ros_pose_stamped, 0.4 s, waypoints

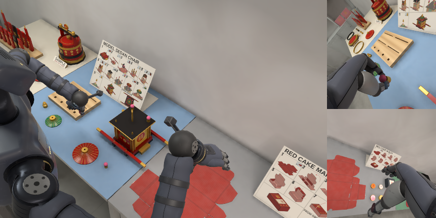R 540 -300 550, 0 0 -100, 100 0 0, 96, tips 15 -12 123, 21 106 124, 4 106 125, -13 107 122, -28 104 102. L 312 432 171, 0 0 -100, 9 -100 0, 5, tips 18 -31 124, 16 -56 125, 6 -45 63, -10 -43 56, -22 -42 51. Camera 160 -680 1353, 34 59 -73, 89 -45 6
right_pose: {position: {x: 0.5404, y: -0.3000, z: 0.5495}, orientation: {x: 0.707, y: 0.707, z: -0.001, w: 0.000}}
right_gripper: {position: 0.0960}
right_thumb: {thumb_x: 0.0149, thumb_y: -0.0120, thumb_z: 0.1231}
right_index: {index_x: 0.0211, index_y: 0.1056, index_z: 0.1242}
right_middle: {middle_x: 0.0039, middle_y: 0.1063, middle_z: 0.1253}
right_ring: {ring_x: -0.0125, ring_y: 0.1067, ring_z: 0.1216}
right_little: {little_x: -0.0282, little_y: 0.1044, little_z: 0.1022}
left_pose: {position: {x: 0.3117, y: 0.4319, z: 0.1713}, orientation: {x: -0.999, y: -0.047, z: 0.002, w: 0.000}}
left_gripper: {position: 0.0050}
left_thumb: {thumb_x: 0.0178, thumb_y: -0.0305, thumb_z: 0.1241}
left_index: {index_x: 0.0161, index_y: -0.0560, index_z: 0.1254}
left_middle: {middle_x: 0.0061, middle_y: -0.0450, middle_z: 0.0626}
left_ring: {ring_x: -0.0100, ring_y: -0.0432, ring_z: 0.0556}
left_little: {little_x: -0.0219, little_y: -0.0416, little_z: 0.0508}

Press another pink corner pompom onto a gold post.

right_pose: {position: {x: 0.5404, y: -0.3001, z: 0.5494}, orientation: {x: 0.707, y: 0.707, z: 0.000, w: 0.000}}
left_pose: {position: {x: 0.3815, y: 0.3713, z: 0.2006}, orientation: {x: -0.998, y: 0.067, z: 0.001, w: -0.002}}
left_gripper: {position: 0.0000}
left_thumb: {thumb_x: 0.0167, thumb_y: -0.0495, thumb_z: 0.1171}
left_index: {index_x: 0.0194, index_y: -0.0372, index_z: 0.1176}
left_middle: {middle_x: 0.0061, middle_y: -0.0448, middle_z: 0.0633}
left_ring: {ring_x: -0.0101, ring_y: -0.0435, ring_z: 0.0554}
left_little: {little_x: -0.0215, little_y: -0.0416, little_z: 0.0509}
